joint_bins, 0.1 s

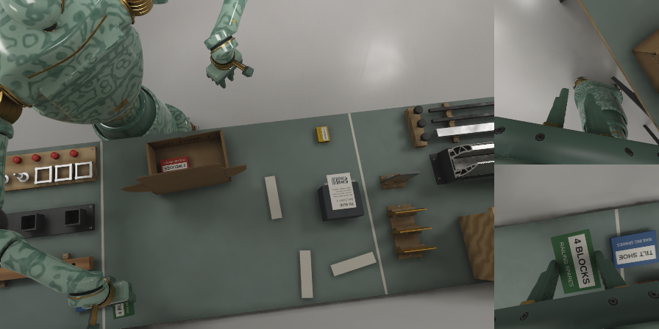R joints 103 43 -95 64 109 -93 84, 660 -390 132, 22 -14 -97, -56 -83 -1, 55. L joints 87 70 -72 130 129 -119 100, 391 296 142, 1 0 -100, 2 -100 0, 26. Torso joints 263. Base. Camera 823 -43 1160, -18 17 -97, 71 70 0

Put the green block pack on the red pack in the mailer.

130 136 130 148 135 120 116 121 128 128 128 127 128 128 127 60 128 128 128 128
